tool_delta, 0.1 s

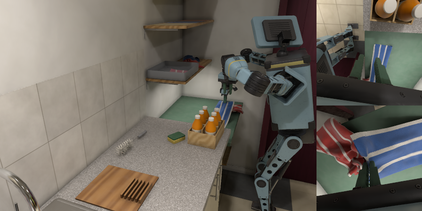R 551 737 1975, 6 99 12, -45 13 -88, 4. L 427 495 1493, 9 98 15, -83 -1 56, 26. Base. Camera 1659, -1 36 93, 100 2 0

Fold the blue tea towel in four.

R500498500500500500498 L500500501 B500500500
